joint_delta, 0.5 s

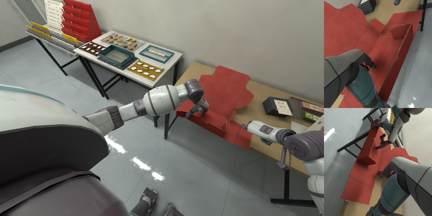R joints 33 54 -34 121 45 -58 -34, 605 -243 124, 44 -26 -86, 35 93 -11, 73, tips 22 -5 153, 21 121 155, 8 54 93. L joints 42 29 -42 104 36 -81 8, 613 72 35, -17 14 -97, -77 59 23, 78, tips 23 9 151, 22 -125 154, 8 -54 93. Torso joints 534. Base. Camera 131 37 720, 49 30 -82, 52 -85 0

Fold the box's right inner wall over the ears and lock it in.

R373580471548280655565499t500500500m500500500 L511493489479506472497485t499500500i502513503m500500500 T498 B500500500
